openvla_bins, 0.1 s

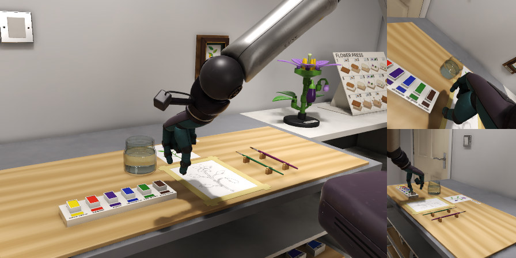R -37 74 757, -6 95 32, -54 -30 78, 25, tips 15 19 124, 15 75 125, 7 44 74, -10 40 66, -22 40 59. Base. Camera 359, 4 -96 -28

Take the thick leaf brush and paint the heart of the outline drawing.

128 128 128 128 128 128 67 128 128 128 128 128 128 128 128 128 128 128 128 128 128 128 128 128 128
